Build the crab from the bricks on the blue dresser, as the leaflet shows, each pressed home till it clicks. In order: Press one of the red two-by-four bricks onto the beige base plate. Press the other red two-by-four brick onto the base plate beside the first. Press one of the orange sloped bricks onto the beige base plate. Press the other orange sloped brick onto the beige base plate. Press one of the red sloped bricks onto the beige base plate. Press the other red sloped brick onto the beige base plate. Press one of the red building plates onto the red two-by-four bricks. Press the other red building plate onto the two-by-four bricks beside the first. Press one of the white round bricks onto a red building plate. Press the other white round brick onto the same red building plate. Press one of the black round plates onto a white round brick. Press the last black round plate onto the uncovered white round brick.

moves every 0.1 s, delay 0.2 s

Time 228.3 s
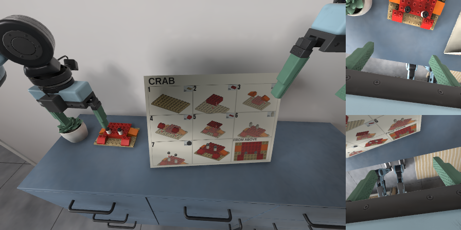C544 R563536300499600500600501494110e620511258 L435570314500600500600500491110e374522269

hold
hold
hold
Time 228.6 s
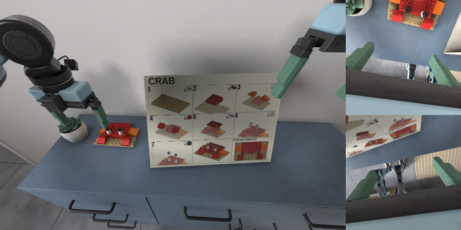C544 R563536300499600500600501494110e620511258 L435570314500600500600500491110e374522269

done
